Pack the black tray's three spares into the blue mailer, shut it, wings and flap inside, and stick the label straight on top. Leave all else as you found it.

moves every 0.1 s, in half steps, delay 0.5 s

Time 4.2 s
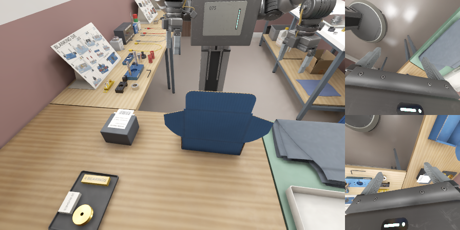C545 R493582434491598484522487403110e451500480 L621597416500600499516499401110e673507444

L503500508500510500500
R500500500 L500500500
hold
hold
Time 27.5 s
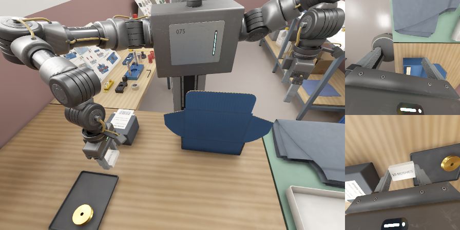C545 R439630329500600499486499401060e394539365 L594597369500600500462500408110e646506397

R593482592e604460464
R598480587e631426477
R607480578503502499500e666382505
R613482557e668394519
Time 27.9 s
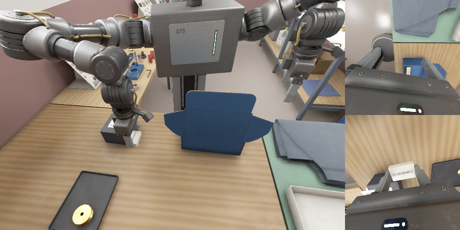C545 R458626347500600499485499401060e403535360 L594597369500600500462500408110e646506397

R620482518e640442514
R619488484501502498500e606486502
R607498458e584506496
R584512456501502498500
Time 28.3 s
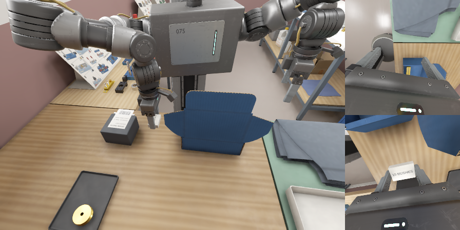C545 R474623363500600499485499401060e424526353 L594597369500600500462500408110e646506397

R552528472
R526534488
R508522497
hold
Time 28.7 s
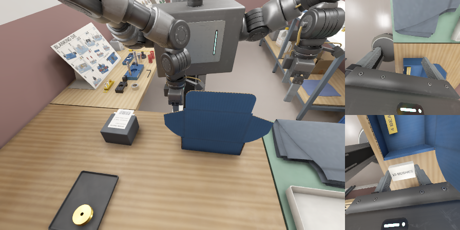C545 R500618370499600500484500401060e453511355 L595597369500600499462499408110e646506397

hold
hold
hold
hold
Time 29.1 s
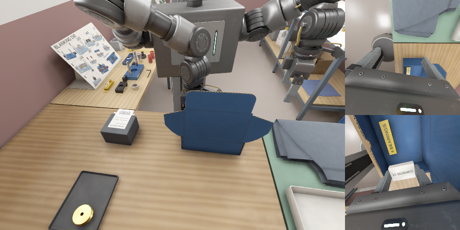C545 R512623364500600500483500401060e463517353 L594597369500600499462499408110e646506397

R500520500
R501540498
R501564498
R502574496
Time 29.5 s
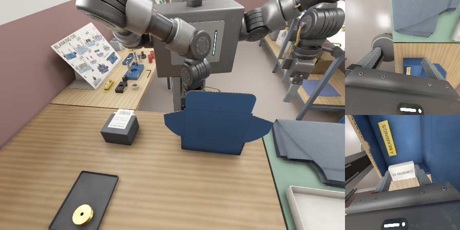C545 R512624364500600500483500401060e463517352 L594597369500600499462499408110e646506397

R501572498499500502500
R501562498e523550484
R500544500e515530492
R500530500
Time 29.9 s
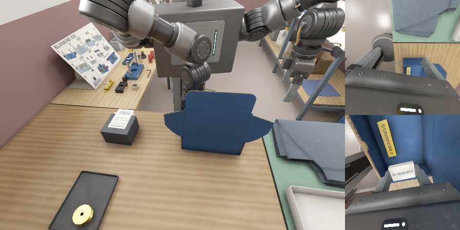C545 R512628364500600500483500401060e464520351 L594597369500600499462499408110e646506397

R499514502
hold
hold
hold
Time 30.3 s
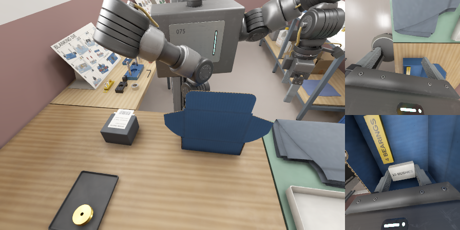C545 R513642363499600500483500401060e469532346 L594597369500600499462499408110e646506397

R500500500500502500510
R500500500500502500509
hold
hold
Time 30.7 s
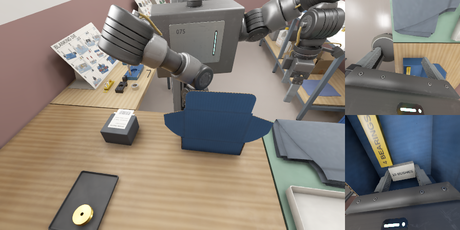C545 R512646363499600500483500401060e470535346 L594597369500600499462499408110e646506397

R500486500
R500462500
R500432500
R499406502
R495394502e468412534
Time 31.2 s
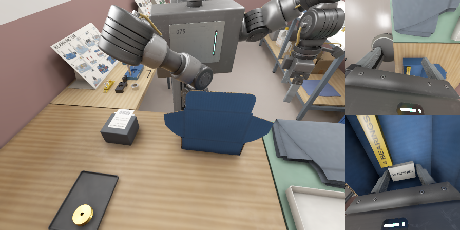C545 R512646363499600500482500402069e470535346 L594597369500600499462499408110e646506397

R488396506e464412538
R469420518500498500500
R441456536
R412488540
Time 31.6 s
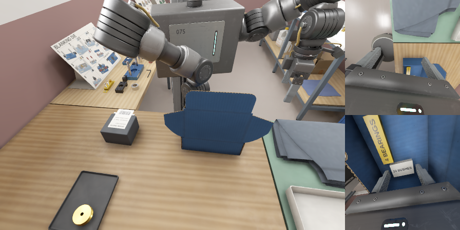C545 R513639363500600500482500402069e468529347 L594597369500600500462500408110e646506397

R390506534
R384514506e392510503
R388518466e378524505
R402520428e376534509
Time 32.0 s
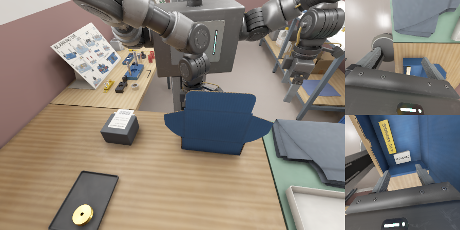C545 R510619365500600500483500401069e460513354 L594597369500600499462499408110e646506397

R411522408500498500500e388540510
R416522397e404540514
R420520395
R423520394e429552508
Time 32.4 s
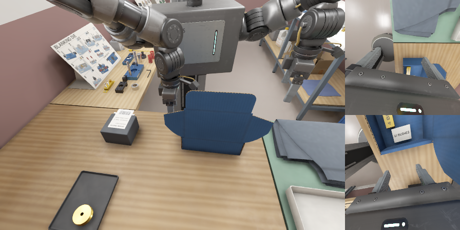C545 R490618371500600499483499401069e442511356 L594597369500600499462499408110e647506397

R421518393e442554505
R419520392e453556502
R419520392e470546499
R420520395
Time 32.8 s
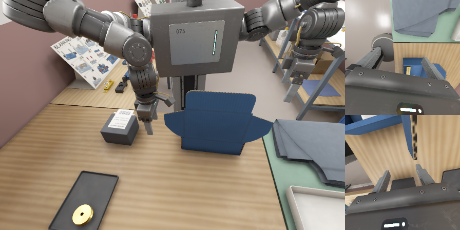C545 R470622354501600500484500401069e419519358 L594597369500600499462499408110e647506397

R421518393
R423518392499498502500e510542480
R423518392e524540474
R424520395e538538467
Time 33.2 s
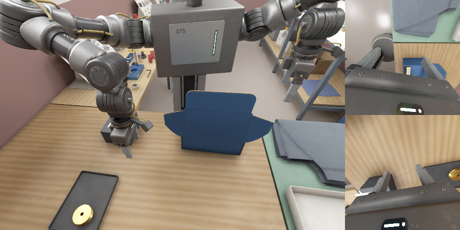C545 R454626333501600500484500401069e406530360 L594597369500600499462499408110e647506397

R424518395e552546461
R442524414e556546463
R463532444e545544471
R484526470
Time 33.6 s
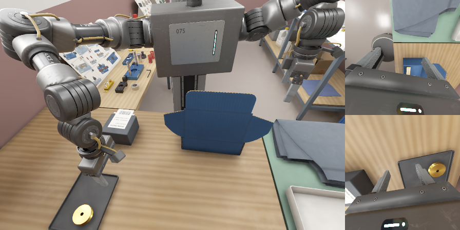C545 R437630311500600501485501401069e405537358 L594597369500600499462499408110e646506397

R495514487
hold
hold
R503500499498500499500
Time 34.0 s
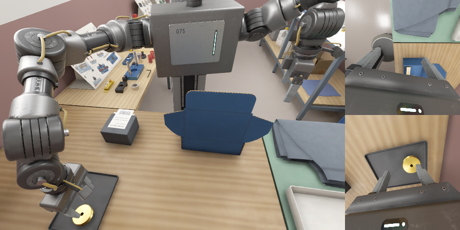C545 R422635292501600501485501401069e414546350 L594597369500600499462499408110e646506397

hold
hold
R504512497500498500497
R506526496500498500497
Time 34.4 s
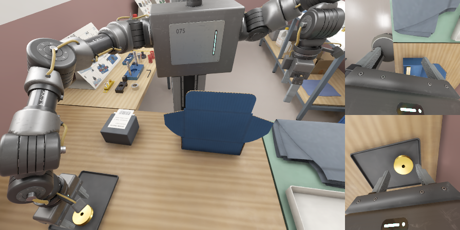C545 R420639288500600500485500401069e418550348 L594597369500600499462499408110e646506397

R506536496
R501532498
R500520500
hold
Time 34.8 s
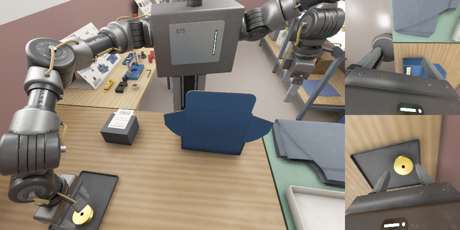C545 R420639288500600500485500401069e417550348 L594597369500600499462499408110e646506397

hold
hold
hold
R498500499500500500482
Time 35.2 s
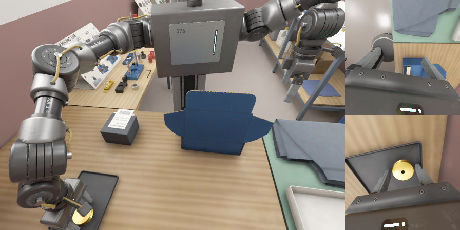C545 R421645288500600500486500401066e419554347 L594597369500600499462499408110e646506397

hold
hold
hold
hold
hold
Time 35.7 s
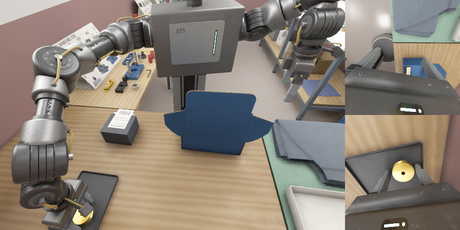C545 R421646288500600500486500401066e419555347 L594597369500600499462499408110e646506397

R501486503500500500493
R503462504500500500504
R512446517
R529450541
R549462568
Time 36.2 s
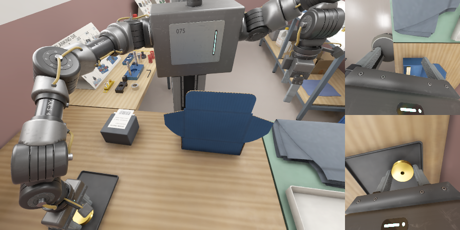C545 R421646288500600500486500401055e419555347 L594597369500600499462499408110e646506397

R566472589
R574478600
R580478605
R580480605503502499500
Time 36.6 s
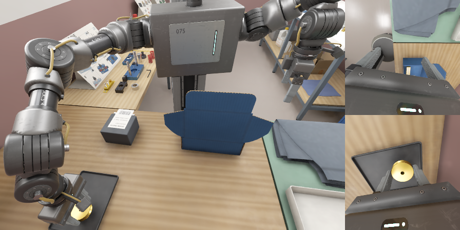C545 R422640289500600500486500401055e417550348 L594597369500600500462500408110e646506397

R581480608e492478512
R579480607e508464506
R581480608e522456500
R581480608
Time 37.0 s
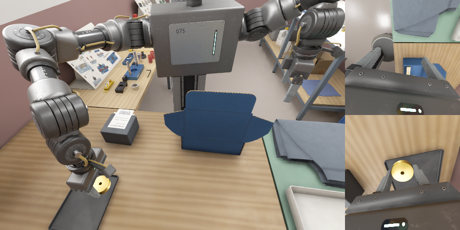C545 R436633308500600499486499401055e405543356 L594597369500600500462500408110e646506397

R581480608
R579482607
R579482607
R582482606502502501500e591462473
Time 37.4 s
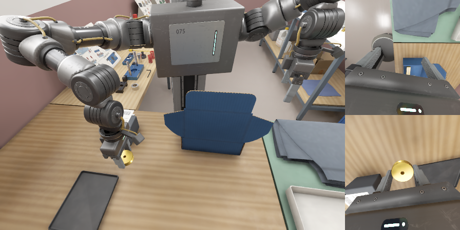C545 R452629329500600499485499401055e403538359 L594597369500600500462500408110e646506397

R585480604e610456475
R597480589e629460478
R610484567e639468483
R621488534e637480488
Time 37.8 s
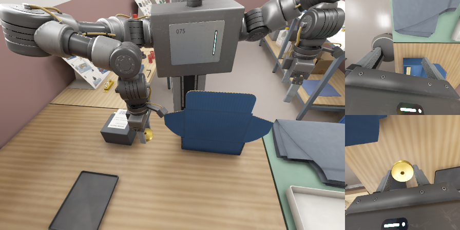C545 R468625350500600499485499401055e411532356 L594597369500600500462500408110e646506397

R629490500503502499500e622490495
R630492474
R626494459
R625496454
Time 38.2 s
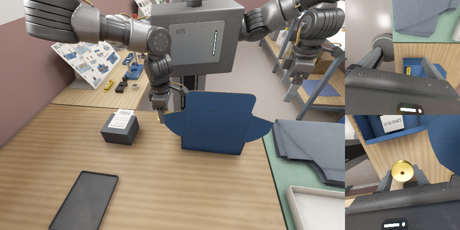C545 R486621369500600499484499401055e432524351 L594597369500600499462500408110e646506397

R625496452
R621500456
R614504457
R587518467
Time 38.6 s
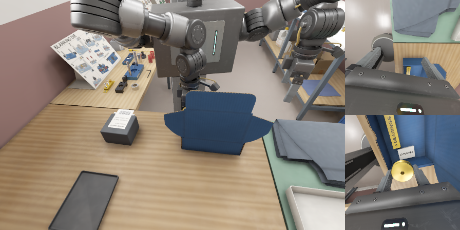C545 R512619368499600500483500401055e458522350 L594597369500600499462499408110e646506397

R552534481
R520534492
R504518495
hold
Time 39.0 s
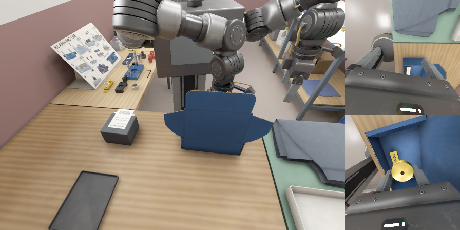C545 R537618359499600501483501401055e478524352 L594597369500600499462499408110e646506397

hold
hold
R500500500
hold
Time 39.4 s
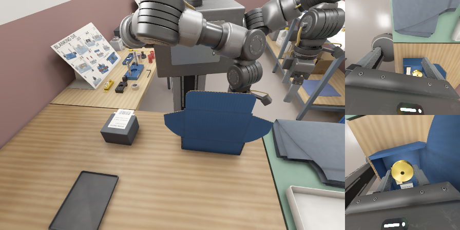C545 R546624355500600500483500401055e489530353 L594597369500600499462499408110e646506397

R497500501
hold
hold
hold
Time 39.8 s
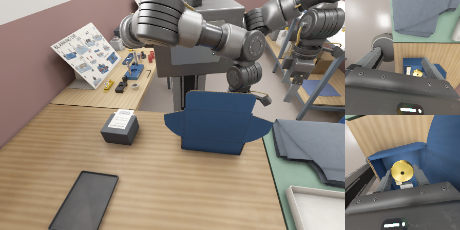C545 R546624355500600500483500401055e489530353 L594597369500600499462499408110e646506397

R500518500
R500540500500502500500
R500564500
R500574500
R500570500
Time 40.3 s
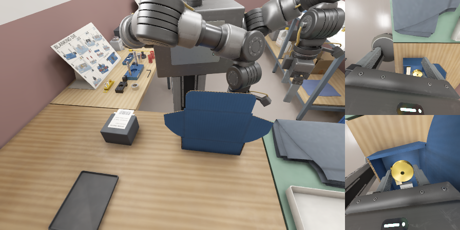C545 R546624355500600500483500401055e489530353 L594597369500600499462499408110e646506397

R500558500
R500542500
R500528500
R500514500
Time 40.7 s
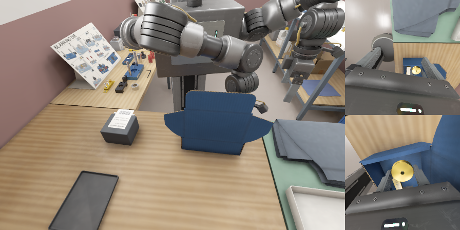C545 R546634355500600500483500402055e491536352 L594597369500600499462499408110e646506397

hold
hold
R499500502500500500510
R499500502500500500507
